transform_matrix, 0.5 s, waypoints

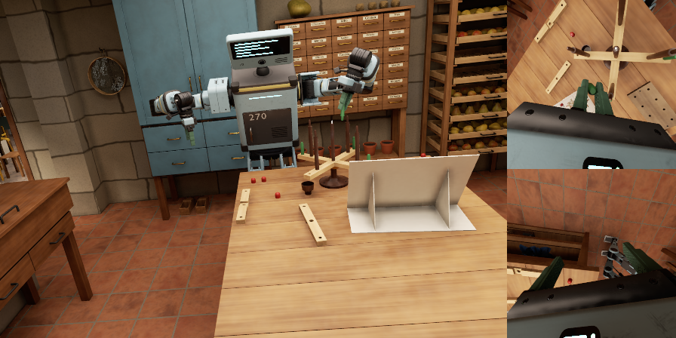R 313 -395 1027, 0 0 -100, -94 -34 0, 110. L 565 319 1177, 3 -38 -93, -55 77 -33, 13. Base. Camera 2177 2 1567, -93 -5 -36, -1 99 -11
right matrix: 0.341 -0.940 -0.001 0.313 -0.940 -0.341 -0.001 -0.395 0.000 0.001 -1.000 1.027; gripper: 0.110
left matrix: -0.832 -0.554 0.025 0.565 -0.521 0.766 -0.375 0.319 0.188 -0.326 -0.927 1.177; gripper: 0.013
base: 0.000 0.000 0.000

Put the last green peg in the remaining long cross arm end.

right matrix: 0.341 -0.940 0.000 0.313 -0.940 -0.341 0.001 -0.395 -0.001 0.000 -1.000 1.027
left matrix: -0.973 0.217 -0.080 0.606 0.217 0.976 0.005 0.270 0.079 -0.013 -0.997 1.157; gripper: 0.000
